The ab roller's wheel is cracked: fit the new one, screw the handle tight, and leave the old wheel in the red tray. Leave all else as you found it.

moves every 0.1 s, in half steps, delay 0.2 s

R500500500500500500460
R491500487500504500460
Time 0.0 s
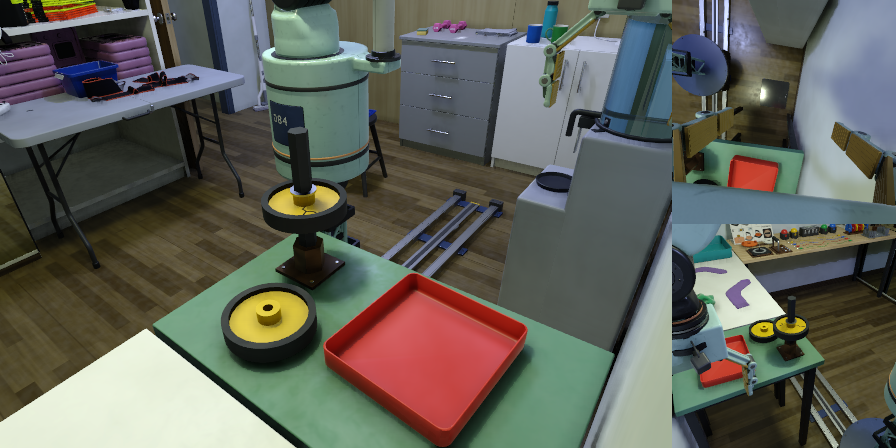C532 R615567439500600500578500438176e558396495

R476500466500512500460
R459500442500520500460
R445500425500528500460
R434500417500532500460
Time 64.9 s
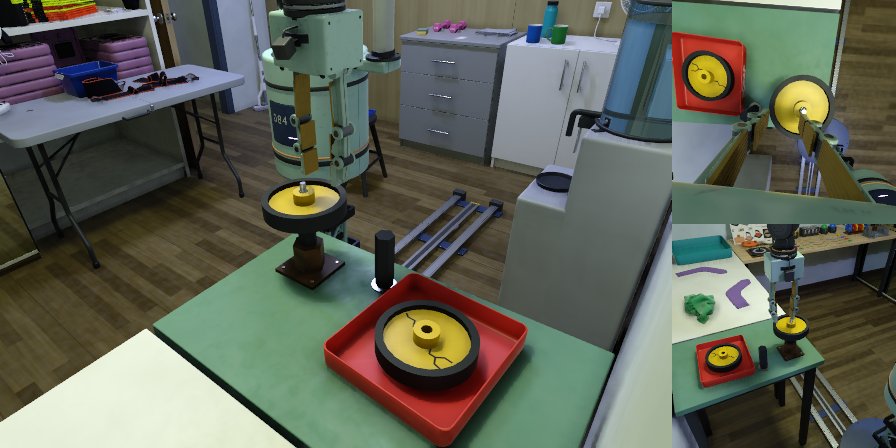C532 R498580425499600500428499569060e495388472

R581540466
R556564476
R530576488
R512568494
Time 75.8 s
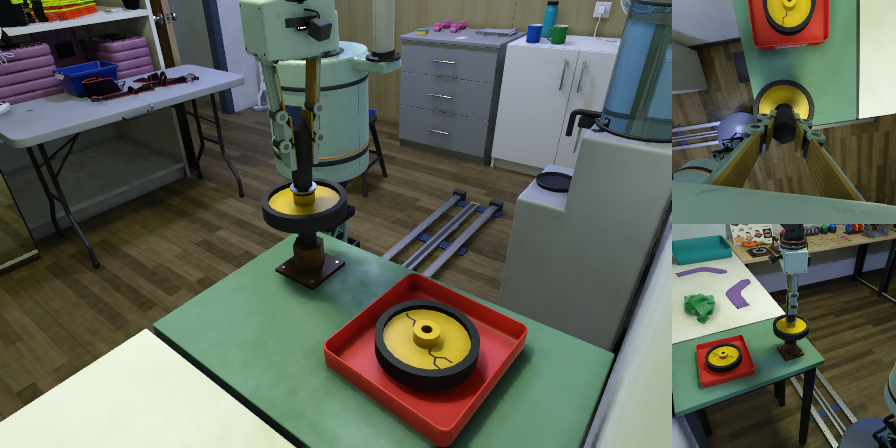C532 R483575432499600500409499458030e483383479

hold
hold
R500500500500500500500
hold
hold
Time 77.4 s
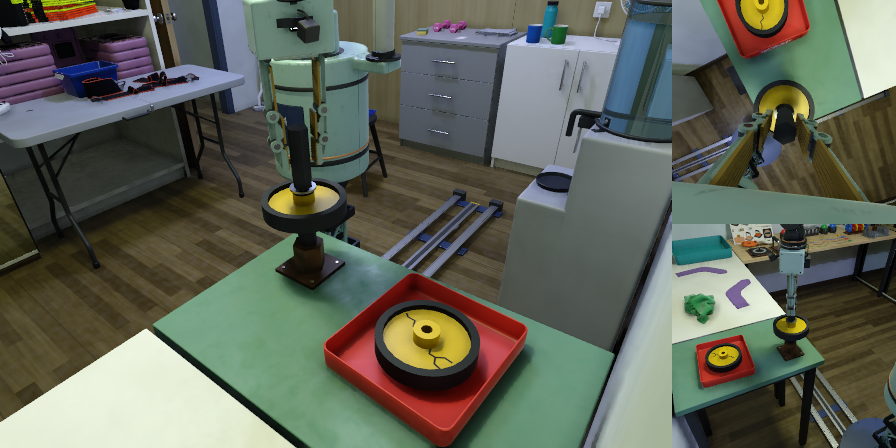C532 R483576432500600500408500461047e482383479

R500502500500432500500
R500500500500426500500
R500500500500422500500
R500500500500420500500
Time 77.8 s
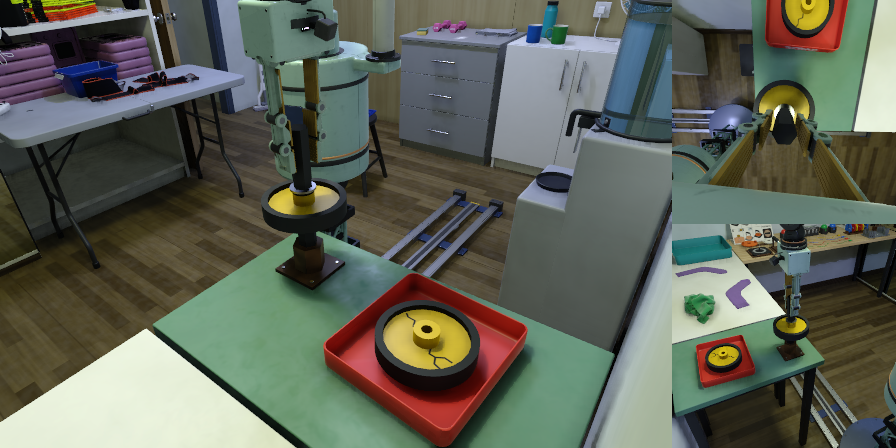C532 R483576432500600500439500421047e482383479

R502500501500420500500
R500500500500420500500
R500500500500420500500
R500500500500420500500
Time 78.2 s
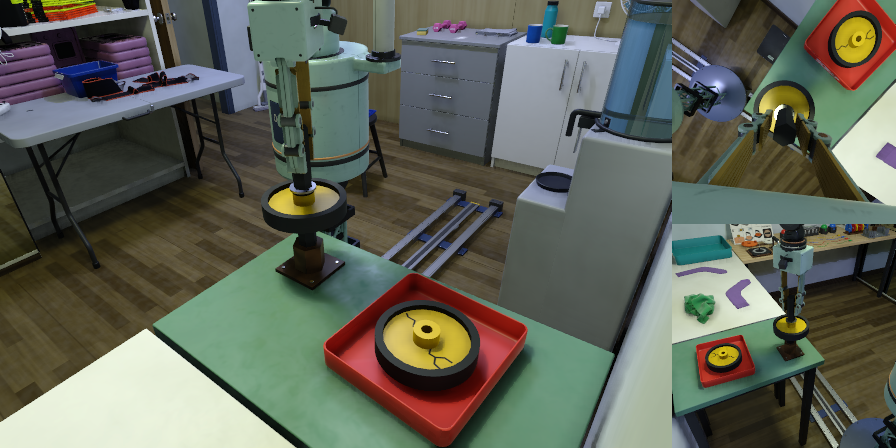C532 R483576432500600500496500400047e482383479

R500500500500420500500
R500500500500420500500
R500500500500420500500
R500500500500420500500
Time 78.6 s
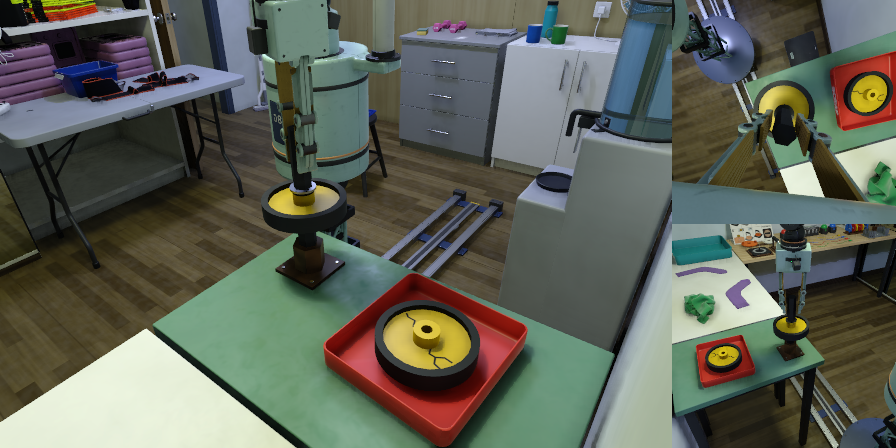C532 R483576432500600500549500413047e482383479

R500500500500420500500
R500500500500420500500
R500500500500420500500
R500500500500420500500
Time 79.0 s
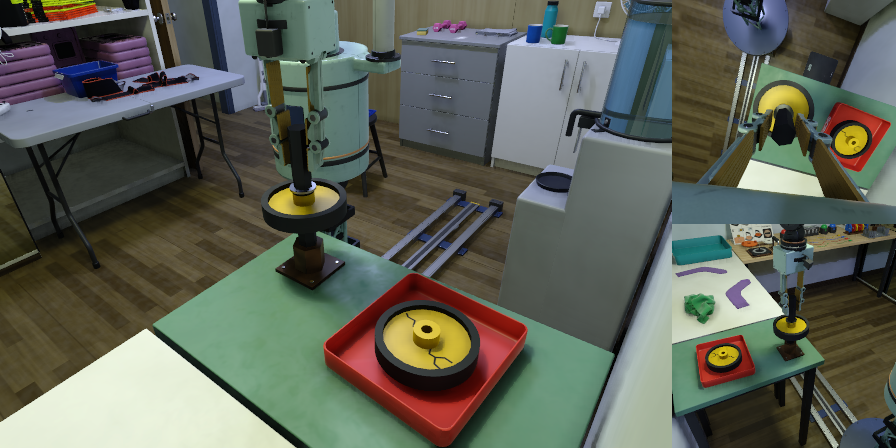C532 R483576432500600500593500464047e482383479

R500500500500420500500
R500500500500420500500
R500500500500420500500
R500500500500420500500
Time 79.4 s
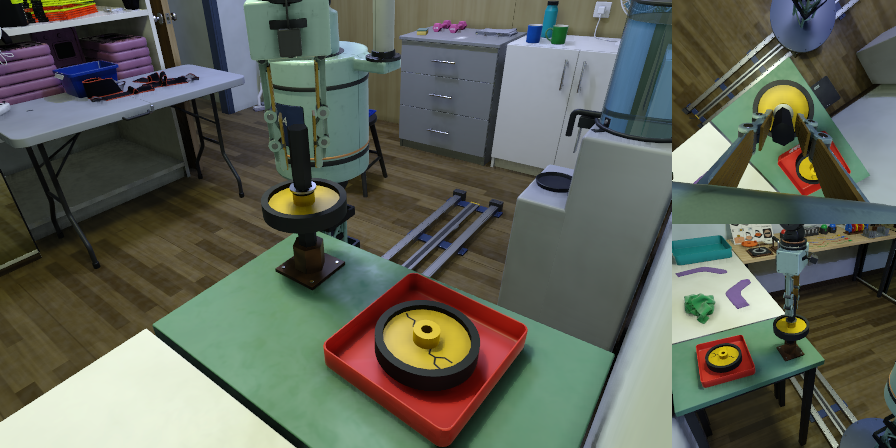C532 R483576432500600500597500525047e482383479

R500500500500420500500
R500500500500420500500
R500500500500420500500
R500500500500420500500
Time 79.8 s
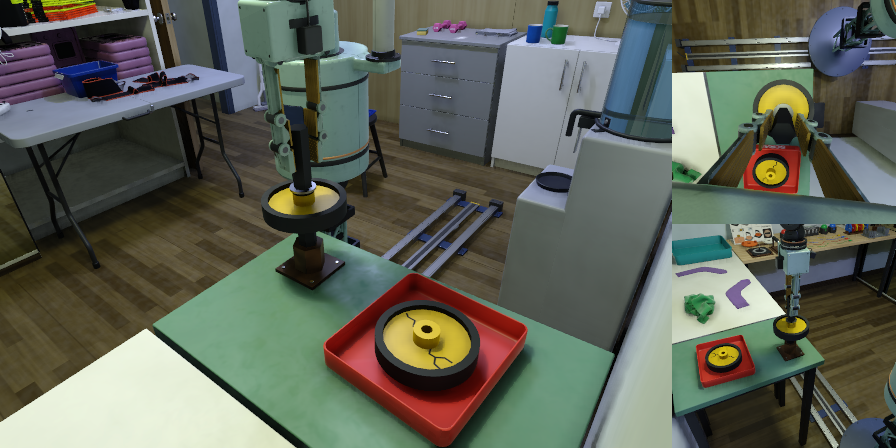C532 R483576432500600500564500577047e482383479

R500500500500420500500
R500500500500420500500
R500500500500420500500
R500500500500420500500
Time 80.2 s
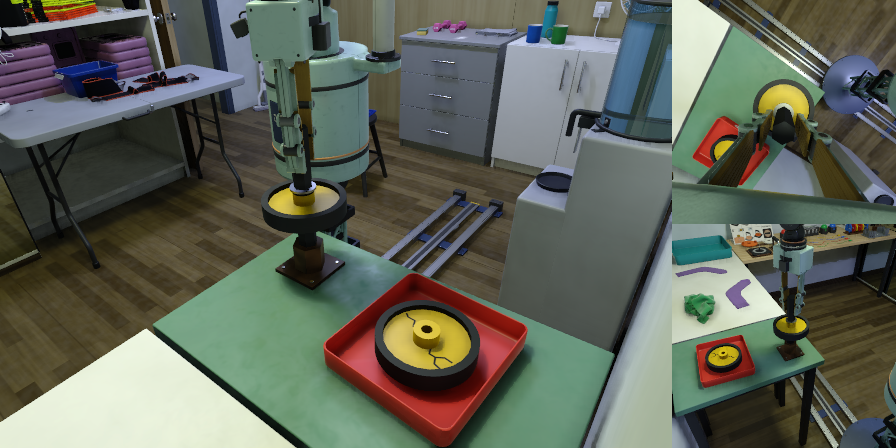C532 R483576432500600500508500600047e482383479

R500500500500420500500
R498500499500420500500
R500500500498420499500
R500500500498436499500
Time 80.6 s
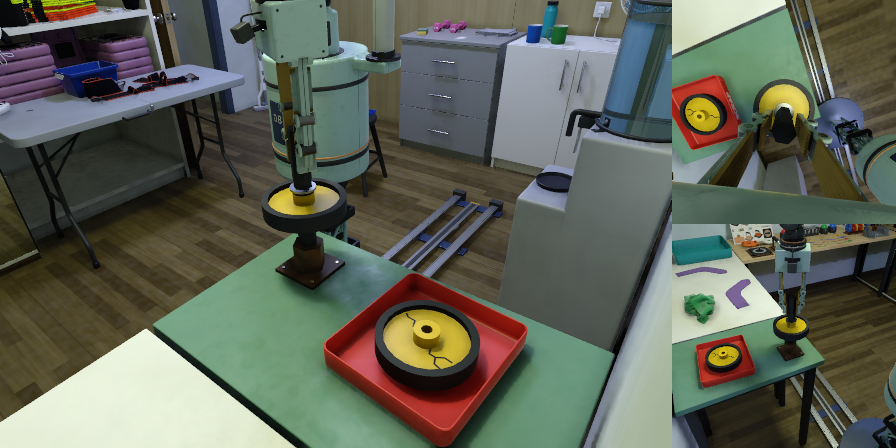C532 R483576432500600500448500586047e482383479

R500500500500468500500
R500500500
hold
hold
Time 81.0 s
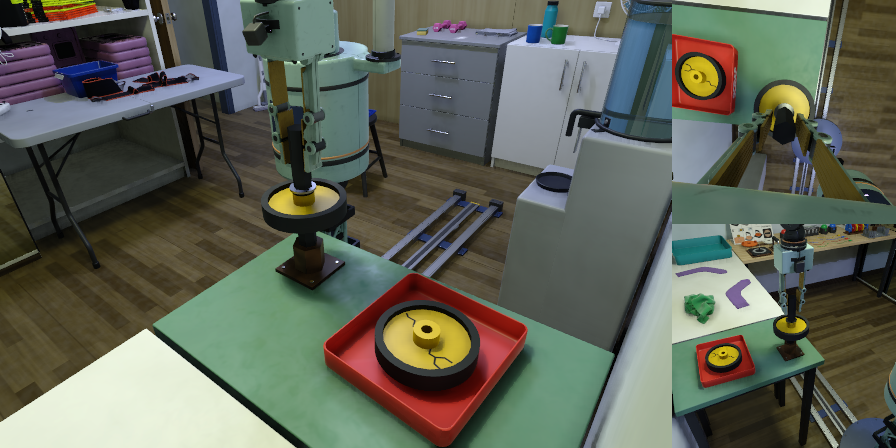C532 R483576432500600500425500566047e482383479

R500500500500500500460
R500500500500500500460
R500500500500500500460
R500500500500500500460
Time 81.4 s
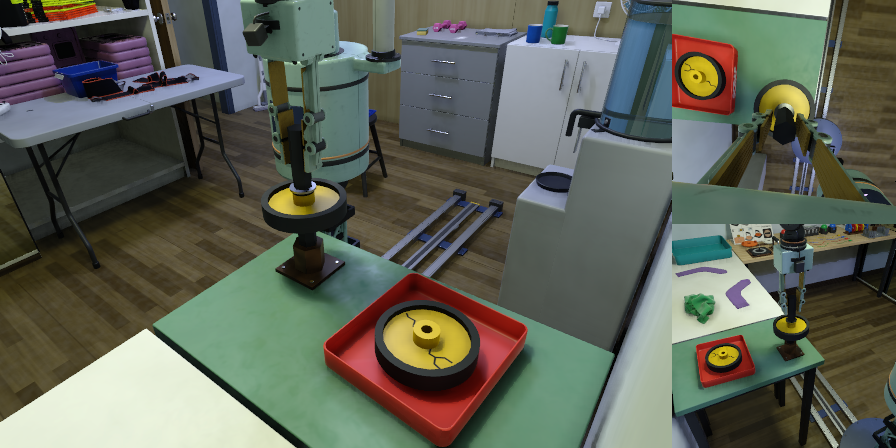C532 R483576432500600500425500567041e482383479

hold
hold
R500500500500516500500
R500500500500548500500
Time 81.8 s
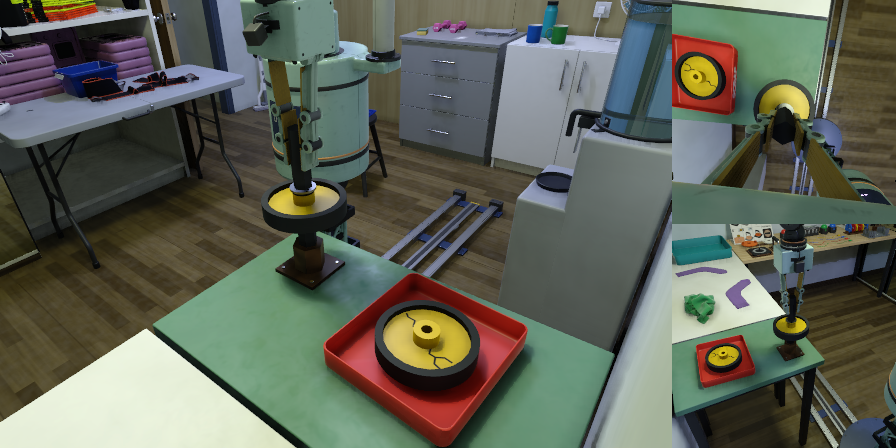C532 R483576432500600500425500567030e482383479

R500500500500572500500
R500500500500580500500
R500500500500580500500
R500500500500580500500
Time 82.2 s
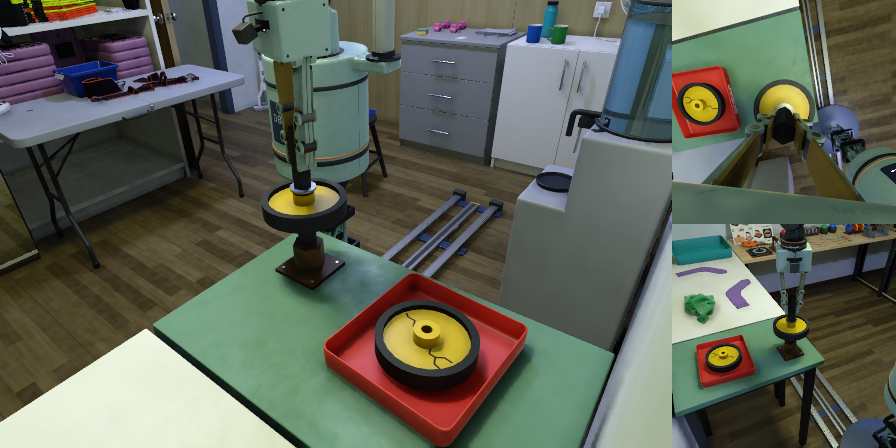C532 R483576432500600500464500593030e482383479

R500500500500580500500
R499500502502582501500
R499500502502580501500
R499500502500580500500
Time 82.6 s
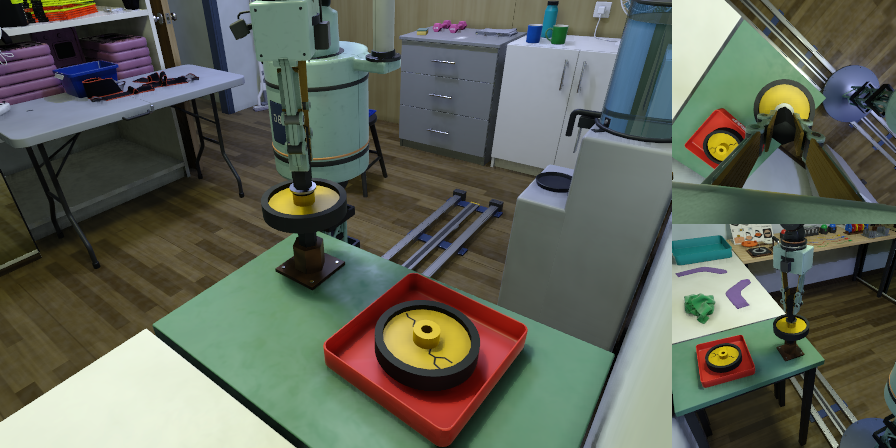C532 R483576432500600500526500597030e482383479

R499500502502580501500
R500500500502580501500
R500500500502582501500
R499500502503582499500
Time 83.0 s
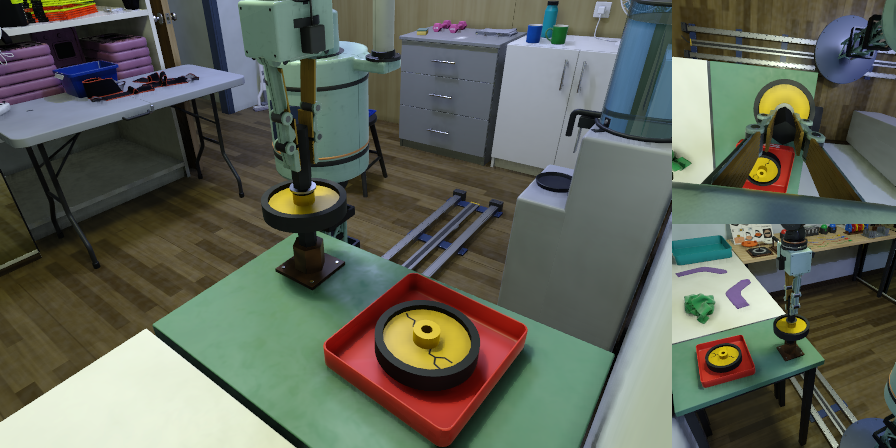C532 R483576432500600499577501564030e482383479

R499500502503580499500
R501500503503580499500
R502500501502580501500
R502500501503580499500
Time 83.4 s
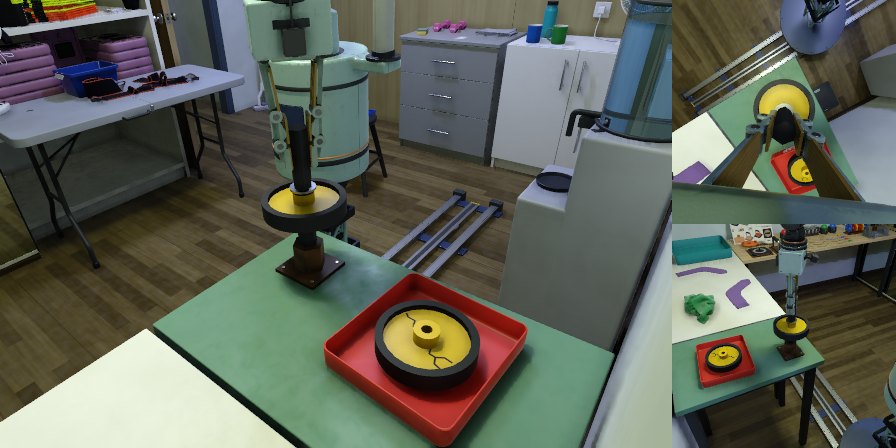C532 R483576432500600499600500507030e482383479

R500500500501582498500
R499500502501580498500
R499500502501580498500
R502500501501580498500
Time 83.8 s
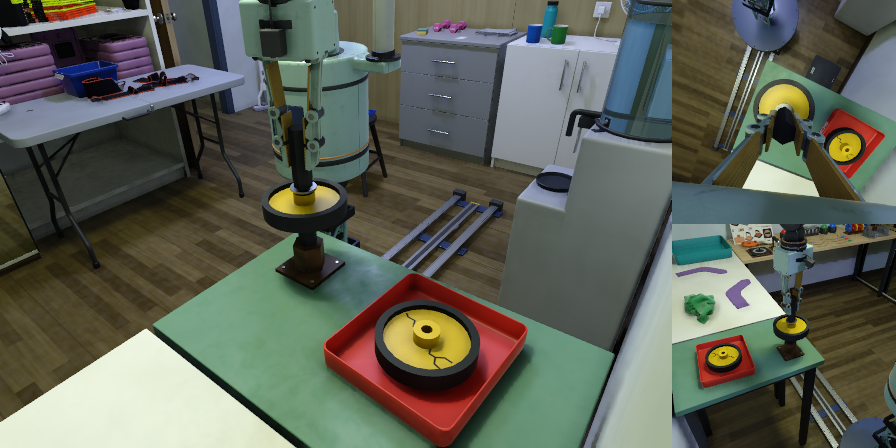C532 R483576432500600499589500455030e483383479

R502500501501580498500
R502500501501580498500
R500500500501580498500
R500500500501582498500
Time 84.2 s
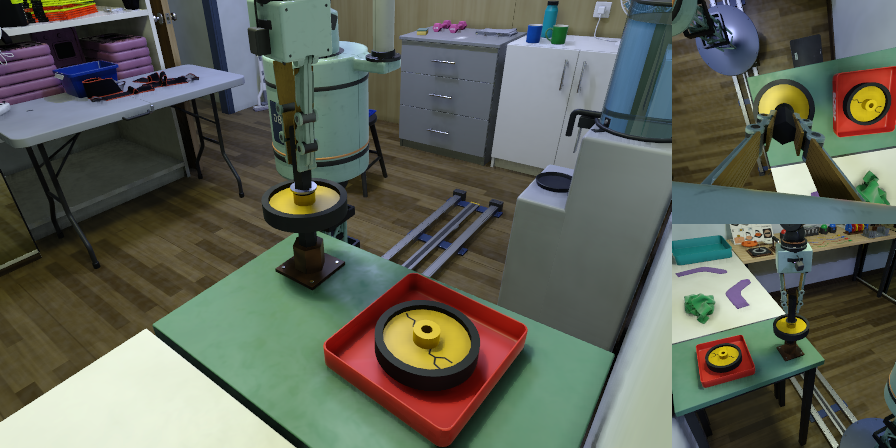C532 R483576432499600499546500411030e482383479

R500500500501582498500
R502500501501580498500
R502500501501578498500
R502500501501580498500
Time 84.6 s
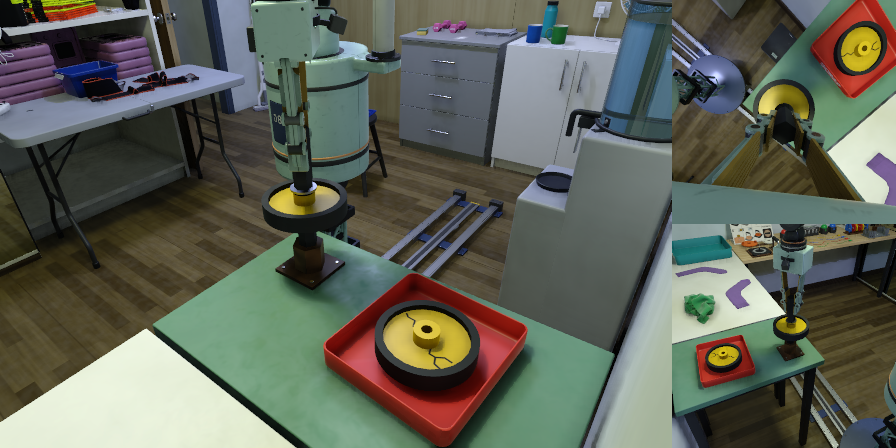C532 R483576432500600500478500402030e482383479

R500500500501580498500
R500500500501580498500
R500500500500580500500
R502500501500580500500
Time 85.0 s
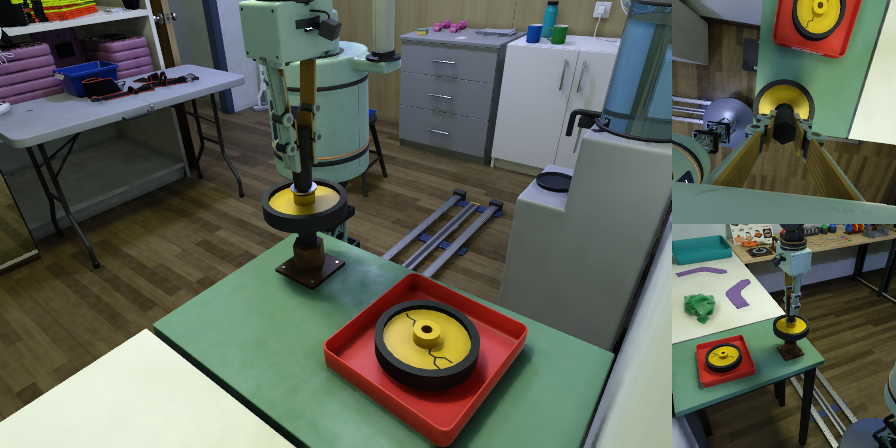C532 R483576432500600500431500427030e482383478

R502500501500560500500
R500500500500526500500
hold
hold
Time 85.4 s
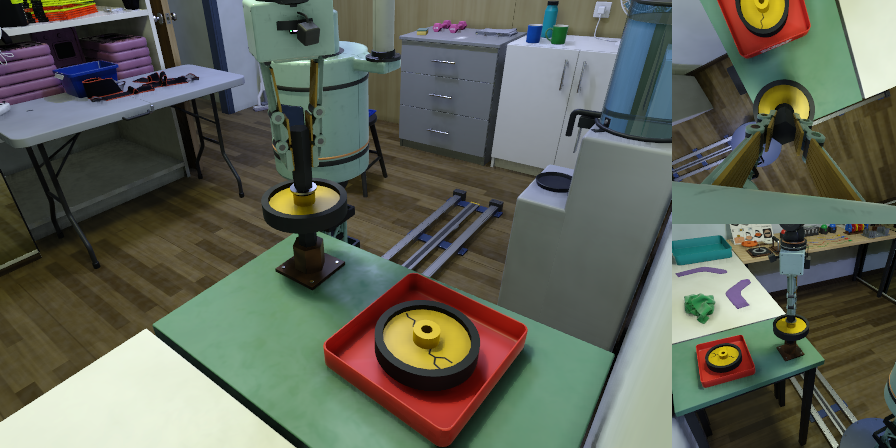C532 R483576432500600500405500470030e482383478

R500500500500500500516
hold
hold
hold
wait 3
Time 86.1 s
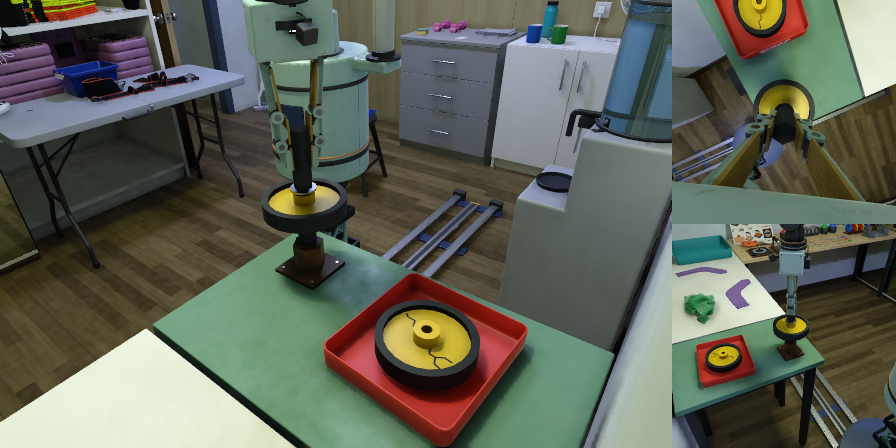C532 R483576432500600500405500470038e482383478

hold
R500500500500492500500
R500500500500462500500
R500500500500432500500
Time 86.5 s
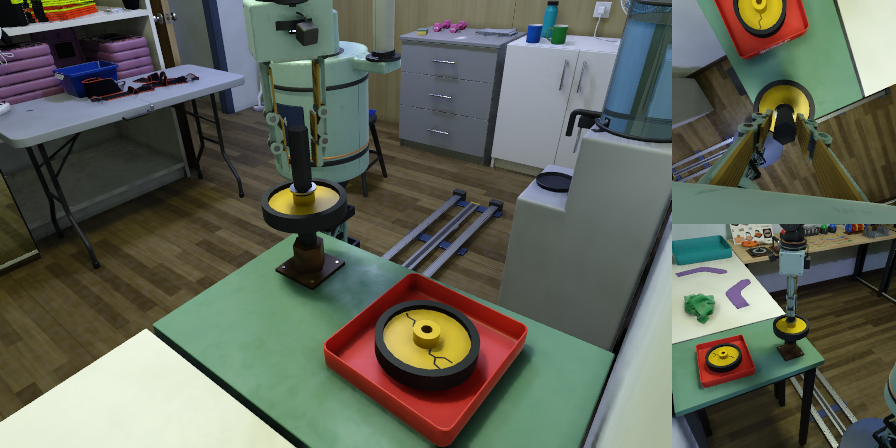C532 R483576432500600500405500468047e482383478

R500500500500420500500
R500500500500420500500
R500500500500420500500
R500500500500420500500
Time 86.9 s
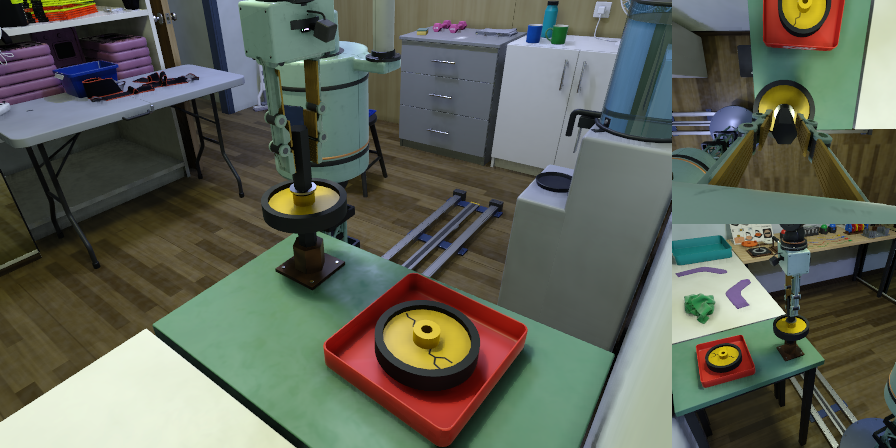C532 R483576432500600500437500422047e482383478

R500500500500420500500
R500500500500420500500
R500500500500420500500
R500500500500420500500
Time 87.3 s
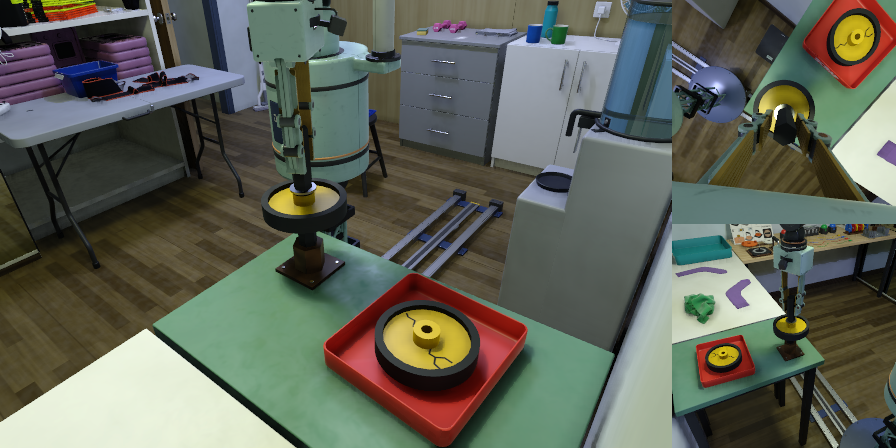C532 R483576432500600500494500400047e482383479

R500500500500420500500
R500500500500420500500
R500500500500420500500
R500500500500420500500
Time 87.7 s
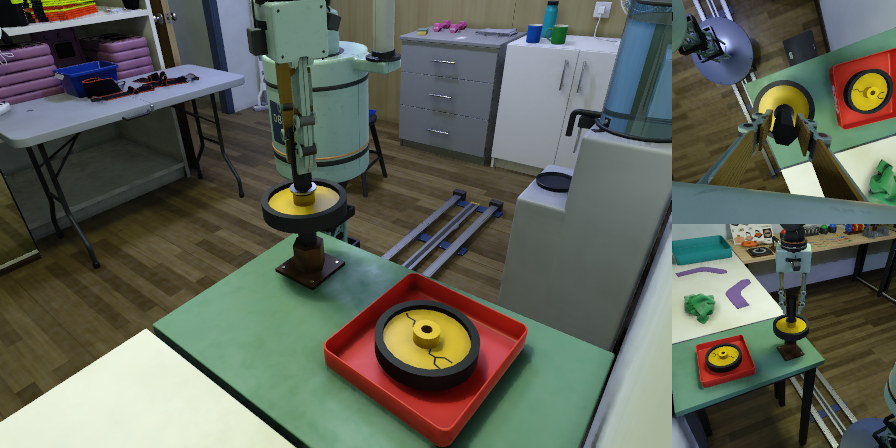C532 R483576432500600500553500415047e482383479

R500500500500420500500
R500500500500420500500
R500500500500420500500
R500500500500420500500
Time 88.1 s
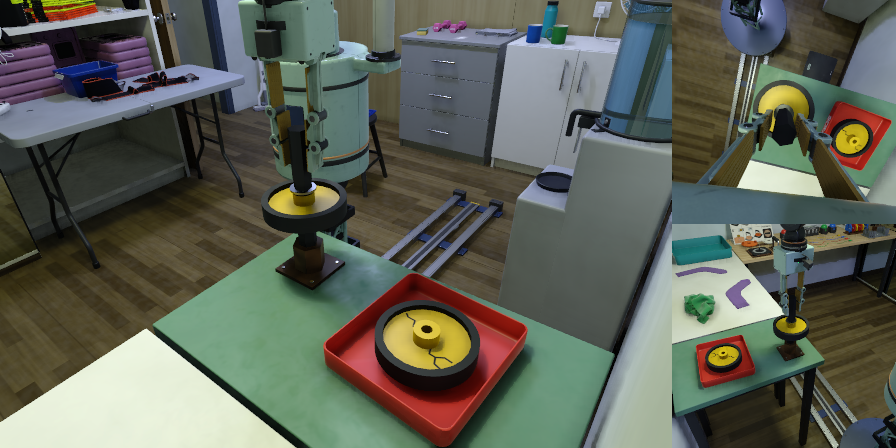C532 R483576432500600500593499462047e482383479

R500500500500420500500
R500500500499420502500
R500500500499420502500
R500500500500420500500
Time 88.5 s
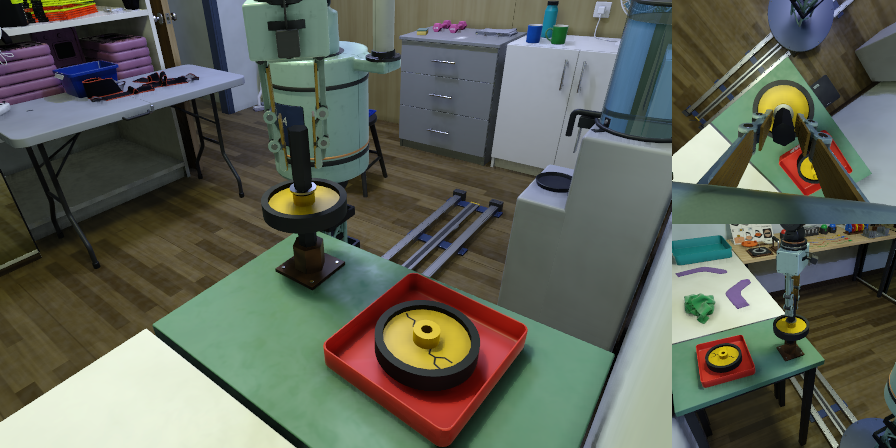C532 R483576432500600500597500523047e482383479

R500500500500420500500
R500500500500420500500
R500500500500420500500
R500500500500420500500
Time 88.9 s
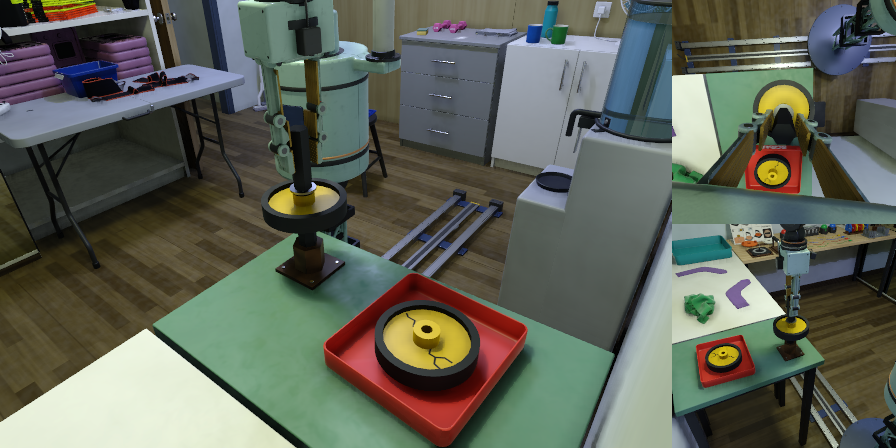C532 R483576432500600500566500575047e482383478

R500500500500420500500
R500500500500420500500
R500500500500420500500
R500500500500420500500
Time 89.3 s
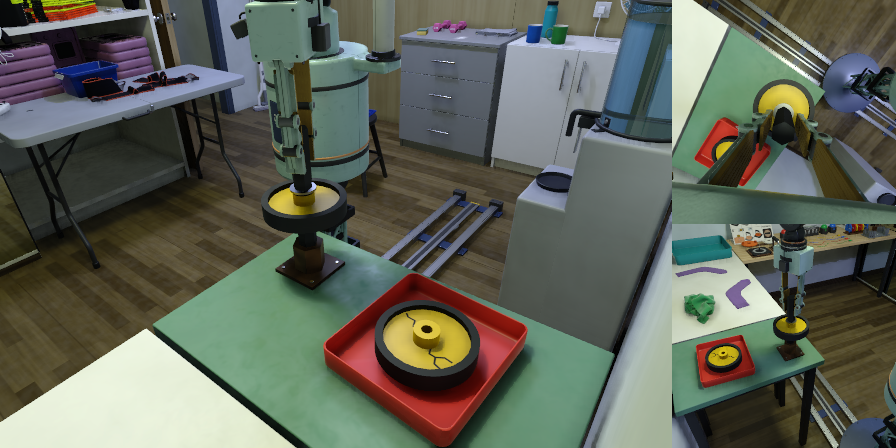C532 R483576432500600500517500598047e482383478

R500500500499420502500
R500500500499420502500
R500500500500420500500
R500500500500434500500
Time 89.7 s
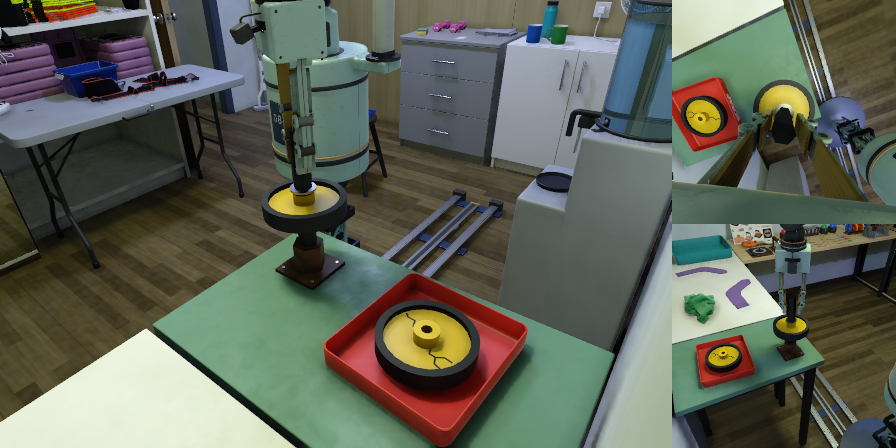C532 R483576432500600500457500590047e482383478

R500500500500466500500
R500500500500490500500
hold
hold
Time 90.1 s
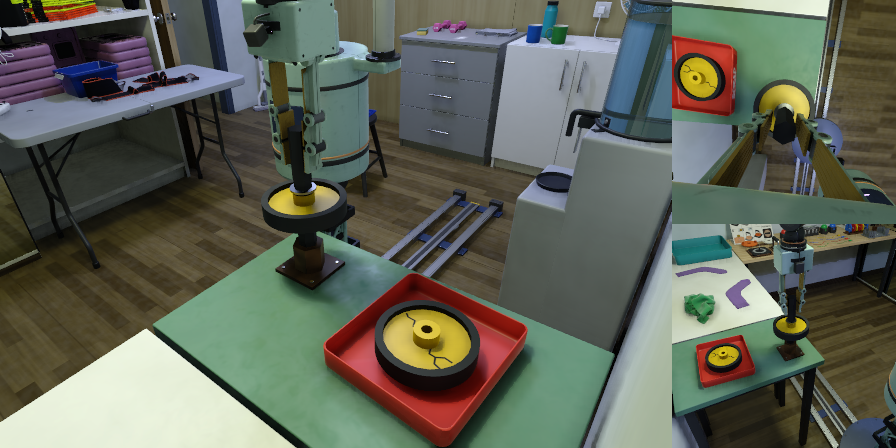C532 R483576432500600500426500567047e482383478

R502500501500502500460
R500500500500502500460
R500500500500500500460
R500500500500500500460
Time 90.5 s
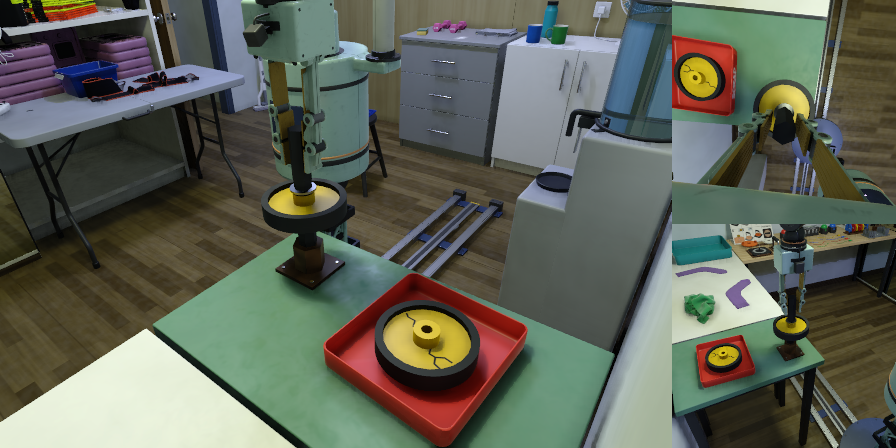C532 R483576432500600500426500567047e482383478

R500500500500500500469
hold
R500500500500512500500
R500500500500544500500
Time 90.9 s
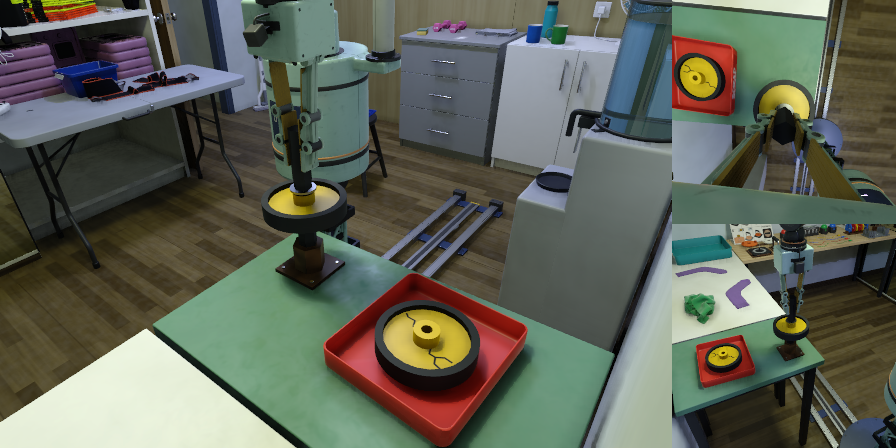C532 R483576432500600500426500567030e482383478

R500500500500572500500
R500500500500580500500
R500500500500580500500
R500500500500580500500
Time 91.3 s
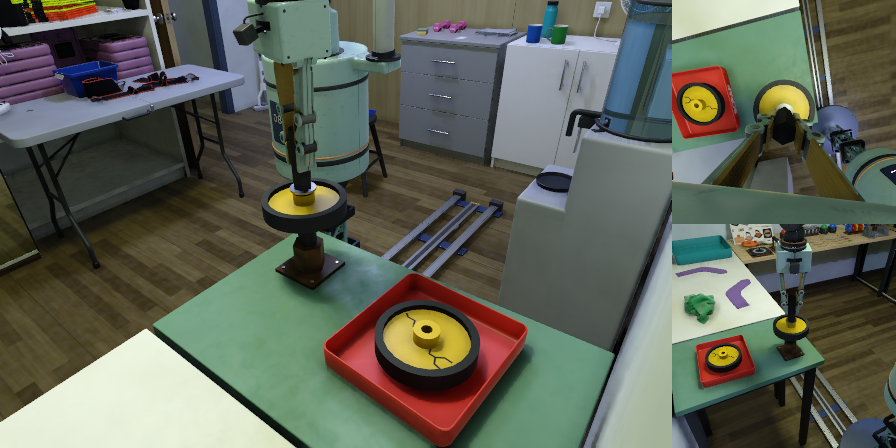C532 R483576432500600500464500593030e482383478

R499500502500580500500
R499500502500580500500
R499500502500580500500
R500500500500580500500
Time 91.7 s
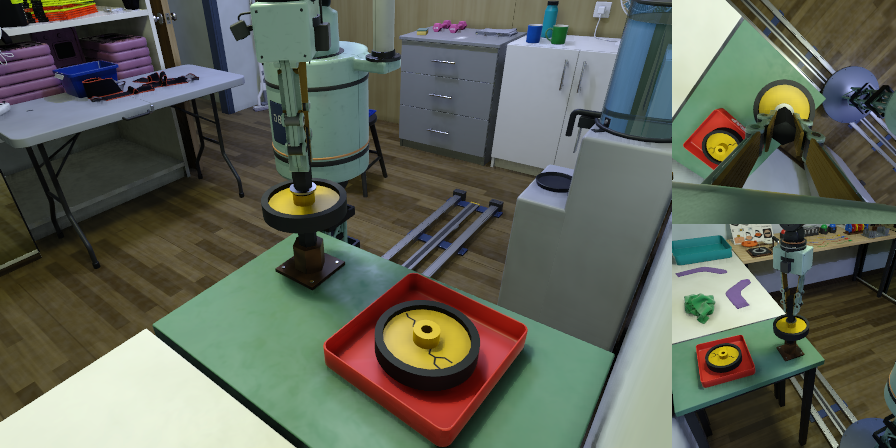C532 R483576432500600500524500597030e482383478

R500500500500580500500
R500500500500580500500
R500500500500582500500
R500500500500582500500
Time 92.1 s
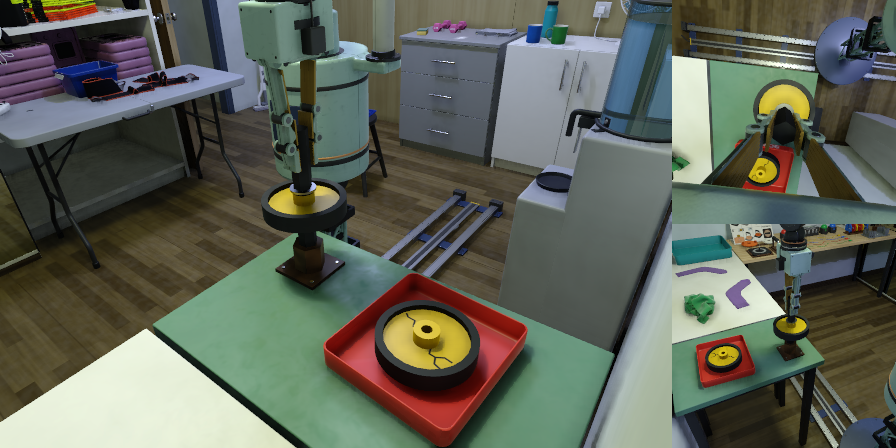C532 R483576432500600500576500565030e482383478

R500500500500580500500
R502500501500580500500
R501500503500580500500
R499500502500580500500
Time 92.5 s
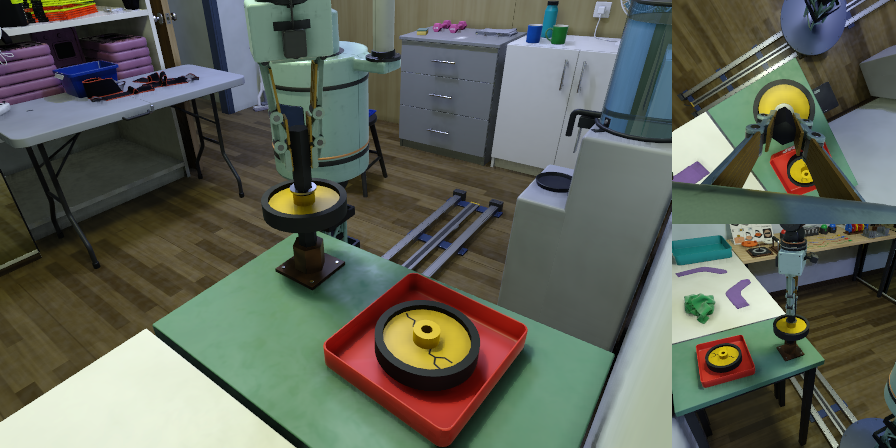C532 R483576432500600500599500516030e482383478

R499500502501580498500
R500500500501580498500
R502500501502580501500
R502500501502582501500
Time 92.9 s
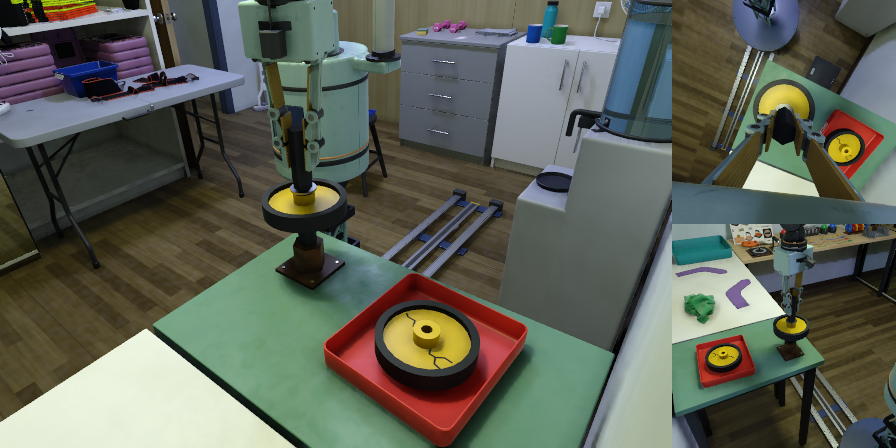C532 R483576432500600499586500449030e482383478

R500500500501580498500
R499500502501580498500
R500500500501580498500
R502500501500580500500
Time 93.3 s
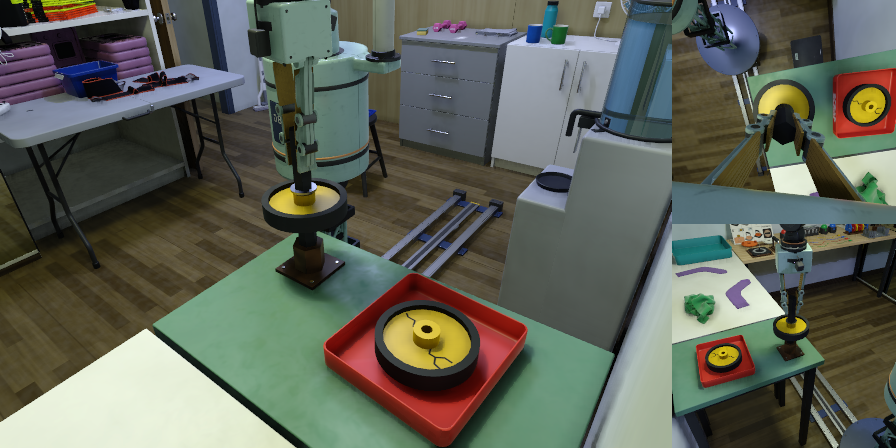C532 R483576432500600500541500409030e482383478

R502500501501580498500
R500500500501582498500
R500500500501582498500
R500500500501580498500
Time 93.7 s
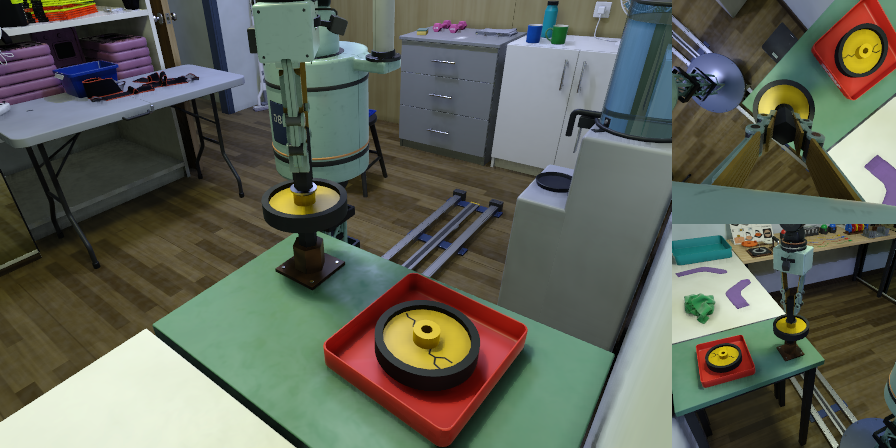C532 R483577432500600500479500402030e482383478

R502500501500580500500
R502500501500580500500
R500500500501580498500
R500500500501580498500
